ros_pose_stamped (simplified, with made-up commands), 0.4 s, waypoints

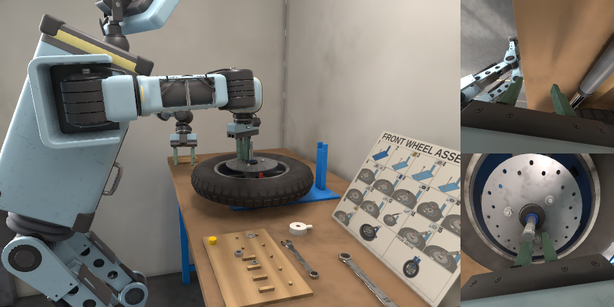R 496 97 150, 0 0 -100, -89 -45 0, 20. L 317 359 70, -9 -40 -91, 98 -19 -1, 57. Base. Camera 158 -994 449, 25 94 -25, 97 -26 -2
right_pose: {position: {x: 0.4962, y: 0.0970, z: 0.1496}, orientation: {x: -0.852, y: 0.524, z: -0.001, w: 0.000}}
right_gripper: {position: 0.0200}
left_pose: {position: {x: 0.3170, y: 0.3593, z: 0.0701}, orientation: {x: 0.755, y: 0.622, z: -0.163, w: 0.128}}
left_gripper: {position: 0.0570}
base: {forward: 0.0000, left: 0.0000, turn_left: 0.000}

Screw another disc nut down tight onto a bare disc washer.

right_pose: {position: {x: 0.4961, y: 0.0969, z: 0.1495}, orientation: {x: -0.852, y: 0.524, z: -0.001, w: 0.000}}
right_gripper: {position: 0.0000}
left_pose: {position: {x: 0.3172, y: 0.3595, z: 0.0699}, orientation: {x: 0.755, y: 0.622, z: -0.163, w: 0.128}}
base: {forward: -0.0001, left: -0.0001, turn_left: 0.000}
